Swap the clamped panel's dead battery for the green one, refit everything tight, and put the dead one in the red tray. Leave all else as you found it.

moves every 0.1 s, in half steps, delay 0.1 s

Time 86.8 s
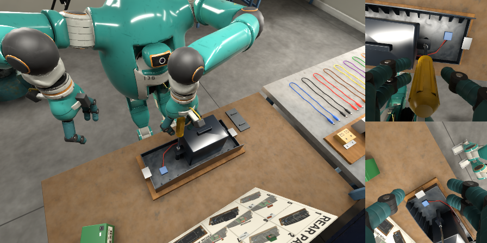C556 R436610315500600500504500600055t500463646i512535647m488535647e366562338 L500620324501600501406501466039t500528646i512473647m488473647e545572382

L498500502500616500500
L498500502500616500500
L498500500500616500500
L500502500500614500500
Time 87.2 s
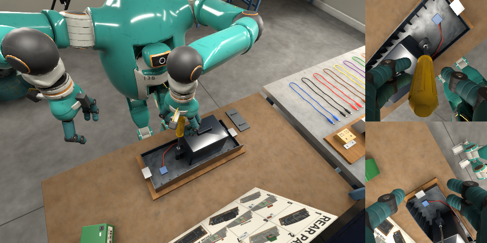C556 R436610315500600500504500600055t500463646i512535647m488535647e366562338 L500620325501600500414501551039t500528646i512473647m488473647e545574381

L500500502500614500500
L502500502502616500500
L502500502502608500500
L500500500500566500500
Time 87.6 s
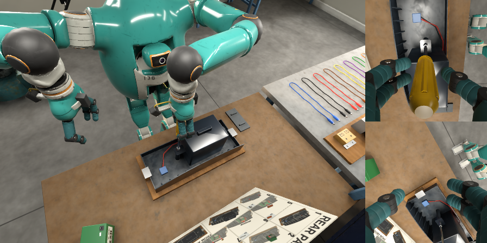C556 R436610315500600500504500600055t500463646i512535647m488535647e366562338 L500620325501600500481500598039t500528646i512473647m488473647e546576381

L500500500500524500500
hold
hold
Lt500495500i500504500m500504500
Lt500487500i500512500m500512500
